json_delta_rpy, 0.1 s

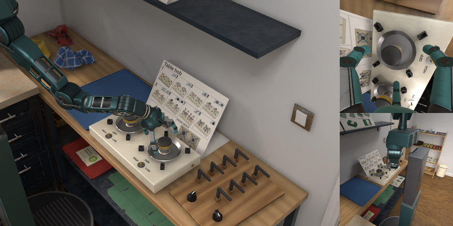R 417 -502 153, 24 -10 -97, -91 33 -26, 130, tips 0 -72 153, 64 37 153, -64 37 153. Base. Camera -404 -1516 1343, 51 59 -63, 76 -66 0

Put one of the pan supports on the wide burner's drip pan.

{"arm": {"position": {"x": -18.0, "y": -1.0, "z": 8.9}, "rotation": {"roll": 0.8, "pitch": 1.5, "yaw": -1.7}, "grip": 0.78, "thumb": {"thumb_x": 0.0, "thumb_y": 1.3, "thumb_z": -0.2}, "index": {"index_x": -4.0, "index_y": -2.3, "index_z": -0.1}, "middle": {"middle_x": 4.0, "middle_y": -2.3, "middle_z": -0.1}}}
